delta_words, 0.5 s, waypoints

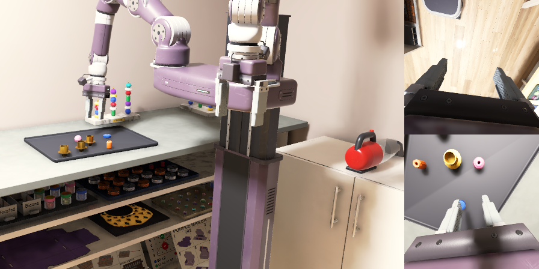R -397 439 1802, -4 99 -16, -96 1 28, 42. L 92 225 998, 0 100 0, 69 0 -73, 94. Base. Camera 534, 1 26 96, 100 -5 0

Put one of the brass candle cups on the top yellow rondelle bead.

R right 1 down 18 near 76 tipaway 7 ccw 33 L right 0 tipaway 0 B500500500
